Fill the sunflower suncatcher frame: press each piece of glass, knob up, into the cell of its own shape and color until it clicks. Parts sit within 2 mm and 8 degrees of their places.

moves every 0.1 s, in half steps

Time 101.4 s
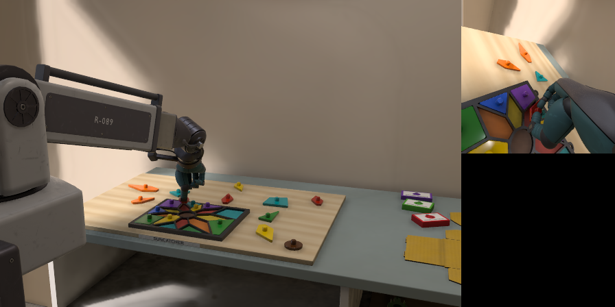C514 R472610570501600500492500600000t519535604i519558604m507533577r492529569l483531562e466554521

R502508500
hold
hold
hold
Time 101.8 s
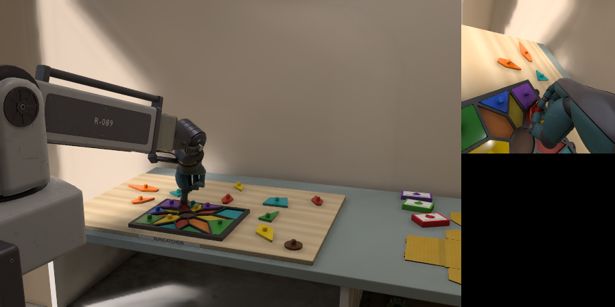C514 R472611570501600500492500600000t519535604i519558604m507533578r492529570l483530562e466555521

R502508500500498500500
R502514500500496500500
R502516502t499500499
R502514502
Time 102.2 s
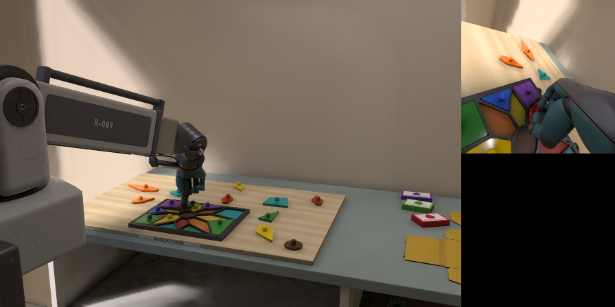C514 R472614570501600500491500600000t518534604i519558604m507533578r492529570l483530562e466557521

R502512500
R502510500
R502514500
R500516500
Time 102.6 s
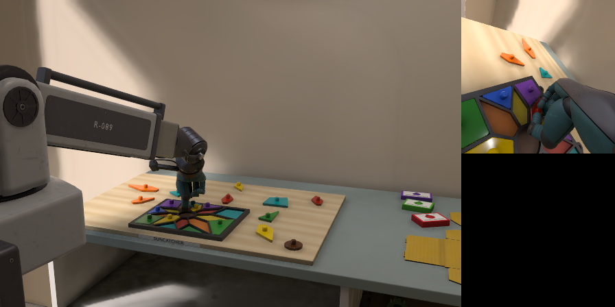C514 R472616570501600501491499600000t518534603i519557603m507533578r492529570l483530562e466559521

R500520500
R500524500
R502524502
hold
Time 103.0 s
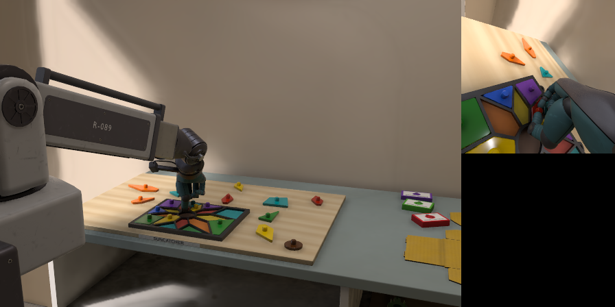C514 R472617570501600501491499600000t518534602i519558601m507533578r492529570l483530562e467560521

Rt500502501
Rm500500499r500500498l501501500
R502520502m500500498
R502510502r500500497
R502500502l501500500
R502492502
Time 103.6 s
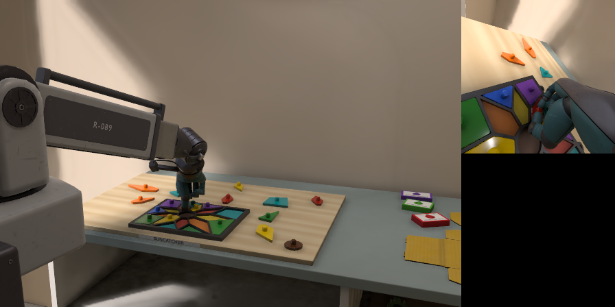C514 R472617570501600500491500600000t518535603i519558603m507534576r492529569l483531561e467560521

R500488502
R500490502i501496498
hold
Rt500504498i501497499
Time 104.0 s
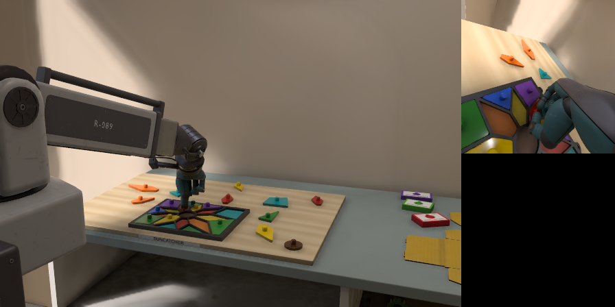C514 R472615570501600501491500600000t518535605i520556603m507533576r492529569l483531561e466558521

hold
R502498502t500503498i500498499
R502488502t500500499i500499499r500500499l501500500
R504476504t500499499i500500499r500500501l500500501
R513472511500502500500t500498500i500503501m500500501
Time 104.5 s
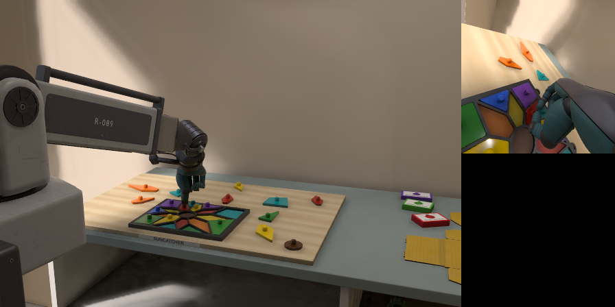C514 R472612570501600501491499600000t518536604i520555602m507533576r492529569l483531561e466556521

R524474519500504502500t500495500i499507502m500501505r500501503l500501504
R542476531500508502500t499492501i498510502m500502507r499502505l500501504
R559482542500510500500t499493500i498509502m500502508l500501505
R570490550500512500500t500496500r500501503l500501502
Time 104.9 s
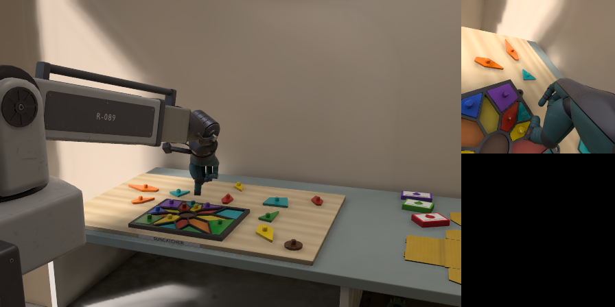C514 R483607577500600500497500600008t517527604i518566605m507535584r491531574l482532566e473552527

R575496556500514500500t500500499r500501503l500501502
R573502554500514500500t500501500m499501502r500500502l500501502
R566506549502512498500r500500502l500500504
R550508536502510498500
